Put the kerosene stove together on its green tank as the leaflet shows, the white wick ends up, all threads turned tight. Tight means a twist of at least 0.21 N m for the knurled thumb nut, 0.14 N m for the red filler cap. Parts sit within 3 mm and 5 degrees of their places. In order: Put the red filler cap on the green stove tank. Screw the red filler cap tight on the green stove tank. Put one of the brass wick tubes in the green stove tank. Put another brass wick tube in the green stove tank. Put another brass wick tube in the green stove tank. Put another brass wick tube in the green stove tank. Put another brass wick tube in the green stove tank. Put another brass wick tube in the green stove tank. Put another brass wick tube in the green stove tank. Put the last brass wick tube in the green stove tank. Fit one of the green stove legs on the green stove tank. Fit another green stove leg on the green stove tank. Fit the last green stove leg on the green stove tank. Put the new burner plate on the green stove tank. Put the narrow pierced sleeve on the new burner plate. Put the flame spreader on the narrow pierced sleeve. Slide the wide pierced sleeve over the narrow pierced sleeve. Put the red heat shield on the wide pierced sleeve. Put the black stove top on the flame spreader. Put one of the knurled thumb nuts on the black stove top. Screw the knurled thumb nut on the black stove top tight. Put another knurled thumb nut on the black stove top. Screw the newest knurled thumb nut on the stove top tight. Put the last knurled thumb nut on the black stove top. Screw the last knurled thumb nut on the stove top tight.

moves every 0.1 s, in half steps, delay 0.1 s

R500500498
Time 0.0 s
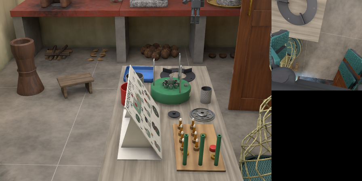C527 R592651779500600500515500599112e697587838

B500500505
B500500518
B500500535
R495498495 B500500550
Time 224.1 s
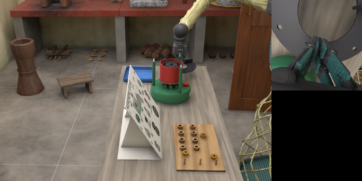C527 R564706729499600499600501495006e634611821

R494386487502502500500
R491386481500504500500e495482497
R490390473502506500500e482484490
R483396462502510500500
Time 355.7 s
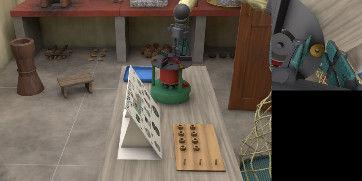C527 R561673700499600500575500567036e613599807

R502500498500398500500
R500500500500396500500
R500498500500398500500
R502500498502398500500e498506500
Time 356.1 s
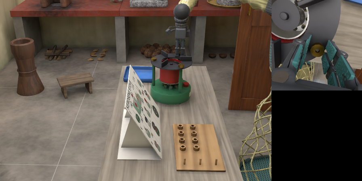C527 R561673700499600500505500600036e613599807

R502500498502398500500
R500500500500398500500
R500498500500412500500
R502498498500450500500
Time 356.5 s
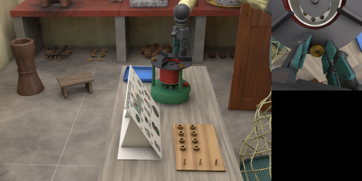C527 R561673700500600500434500575036e613599807

hold
R500500498500498500500
hold
hold
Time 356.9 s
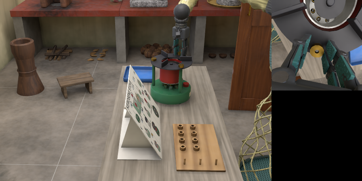C527 R561673700500600500418500558036e613599807

R500498500500502500464
hold
R502500498500500500500
hold
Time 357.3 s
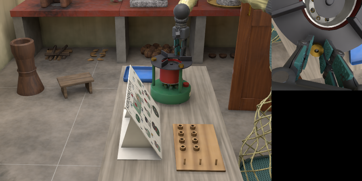C527 R561673700500600500419500559024e613599807

R499500496500512500500
R499500496500552500500e500508502
R499500496500588500500
R499500496500600500500
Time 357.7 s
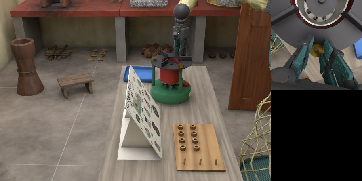C527 R561673700500600500437500578024e613600807

R499500496500602502500
R499500496500604502500
R499500496500604500500e500506502
R499500496500604500500
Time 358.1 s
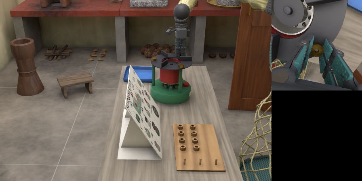C527 R561673700500600500509500600024e613599807

R499500496500604500500
R499500496500604500500
R499500496500602500500e500502500
R499500496500602500500
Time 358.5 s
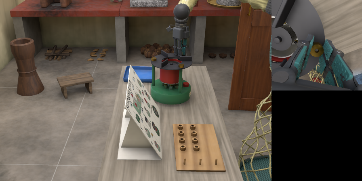C527 R561673700500600500577500564024e613599807

R499500496500604500500
R499500496500604500500e498504498
R499500496500604500500
R499500496500604500500
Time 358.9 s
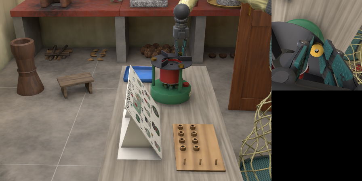C527 R561673700500600500598500482024e613600807

R497500496500604500500
R497500496500604500500e497502496
R497500496500604502500
R497500496500604502500
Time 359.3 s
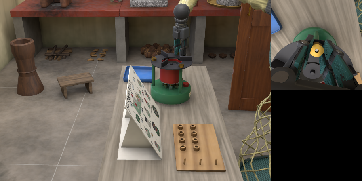C527 R561673700500600500565500424024e613599807

R498500498500602500500e500500500
R498500498500604502500
R498500498500604502500
R498500498500604500500e500502502
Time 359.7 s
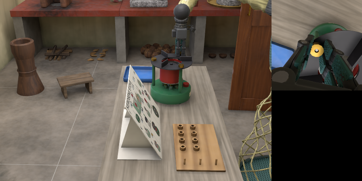C527 R561673700500600500483500401024e613599807

R498500498500604500500
R498500498500604502500
R498500498500602502500e500504500
R498500498500568500500
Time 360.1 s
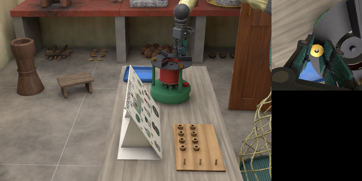C527 R561673700500600500425500434024e613599807

R498500498500528500500
hold
hold
R500500498
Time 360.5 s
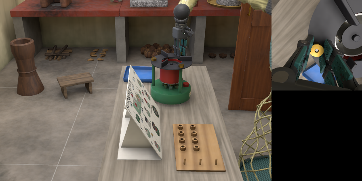C527 R561673700500600500412500452024e613600807

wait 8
R500500498500500500512
hold
hold
hold
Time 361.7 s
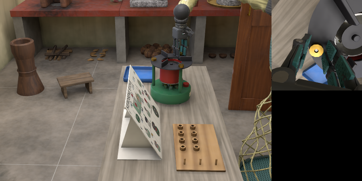C527 R561673700500600500412500452036e613600807

R502498500500480500500
R500498500500440500500
R498500498500410500500
R500500498500398500500e498504498
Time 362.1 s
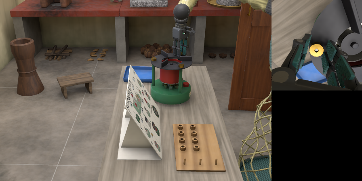C527 R561673700500600500431500428036e613599807

R502500498500398500500
R502500500500396500500
R500498500500398500500
R500498498500398500500e500502500
